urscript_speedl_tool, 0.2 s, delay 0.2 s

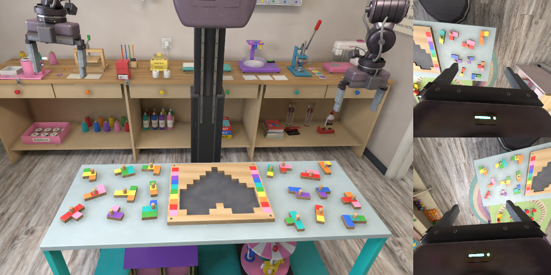R -382 244 709, -8 100 -5, 100 8 -4, 110. L 481 363 781, 0 100 0, 100 0 6, 110. Base. Camera 651, 2 53 85, 100 -3 0

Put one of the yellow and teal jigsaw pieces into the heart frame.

speedl(in_tool([0.068, -0.059, 0.028, -0.08, -0.02, 0.03]), a=5) # right
rq_move(0) # right
speedl(in_tool([0.001, -0.002, -0.001, 0.00, 0.00, 0.00]), a=5) # left
rq_move(0) # left
set_base([0.000, 0.000, 0.00])
